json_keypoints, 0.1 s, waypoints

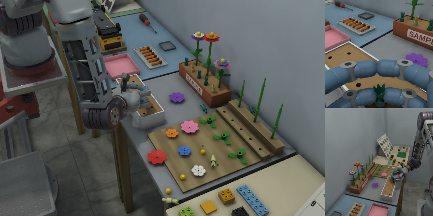R 577 -302 95, 67 66 -35, 70 -71 0, 0, tips 18 -8 130, 18 5 130, -18 12 131, -18 -11 131. Base. Camera 282 -1105 734, 33 69 -64, 90 -43 0
{"arm": {"points": [496.6, -381.3, 137.0, 569.7, -295.1, 95.3, 583.8, -309.4, 95.4], "thumb": [18.4, -8.2, 130.0], "index": [18.4, 4.8, 129.8], "middle": [-18.4, 11.8, 130.6], "ring": [-18.4, -10.8, 130.5]}, "base": [0.0, 0.0, 0.000]}

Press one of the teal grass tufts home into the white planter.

{"arm": {"points": [495.5, -381.4, 131.1, 569.2, -295.9, 89.4, 583.2, -310.1, 89.5], "thumb": [18.4, -7.0, 129.3], "index": [18.4, 2.6, 128.3], "middle": [-18.4, 7.9, 128.6], "ring": [-18.4, -8.1, 128.3]}, "base": [0.0, -0.4, 0.000]}
